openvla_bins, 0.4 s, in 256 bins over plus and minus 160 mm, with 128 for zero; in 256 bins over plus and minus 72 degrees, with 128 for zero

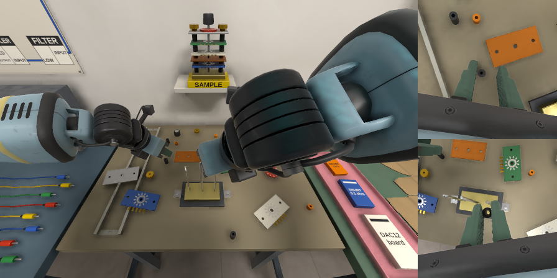R 25 52 332, -17 31 93, 94 -25 25, 13. L -151 42 508, 25 34 91, 87 33 -36, 28. Base. Head 0 43. Camera 440, 0 -73 -68

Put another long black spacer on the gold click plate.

128 127 131 128 128 128 0 128 130 130 128 128 128 66 128 128 128 128 128
